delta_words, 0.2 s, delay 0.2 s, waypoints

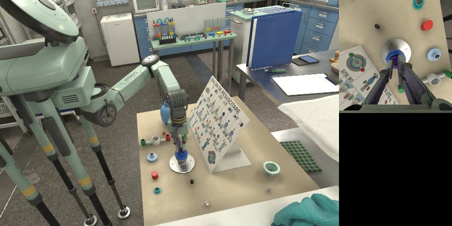R -12 656 685, 0 100 0, -96 0 27, 11. Base. Camera 767, -5 57 82, 100 10 0

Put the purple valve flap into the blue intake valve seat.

R right 1 down 8 close 2 B500500500
